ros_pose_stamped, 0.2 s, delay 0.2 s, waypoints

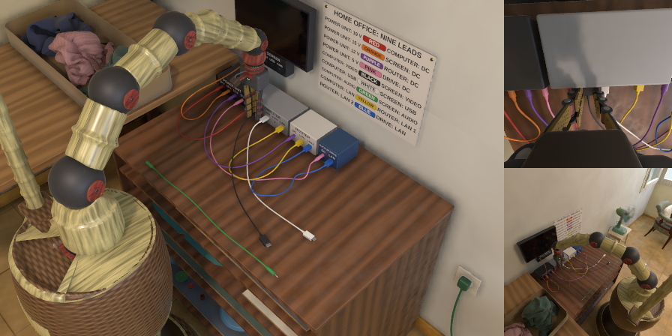R 749 177 743, -2 -1 -100, 0 -100 1, 20. Base. Camera -301 -990 2063, 46 53 -71, 73 -68 -2
pose: {position: {x: 0.7492, y: 0.1767, z: 0.7429}, orientation: {x: 1.000, y: -0.002, z: -0.011, w: 0.003}}
gripper: {position: 0.0199}
base: {forward: 0.0000, left: 0.0000, turn_left: 0.000}

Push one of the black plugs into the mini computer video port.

pose: {position: {x: 0.7527, y: 0.1774, z: 0.7432}, orientation: {x: 1.000, y: -0.001, z: -0.003, w: 0.002}}
gripper: {position: 0.0105}
base: {forward: 0.0006, left: 0.0006, turn_left: 0.000}
